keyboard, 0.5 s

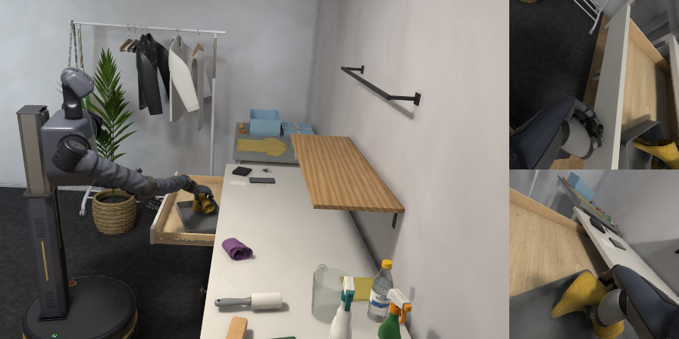R -211 981 2082, 16 97 19, 63 -25 73, 21, tips 15 29 125, 21 65 126, 4 66 125, -13 60 121, -28 61 110. L -440 1012 2121, 94 28 -19, 6 -69 -72, 17, tips 15 -31 123, 20 -62 124, 3 -64 125, -13 -62 122, -27 -63 110. Base. Camera 1042, 2 35 94, 100 -6 0

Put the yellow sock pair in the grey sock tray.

R> a5 f7 s9 x3 L> x15
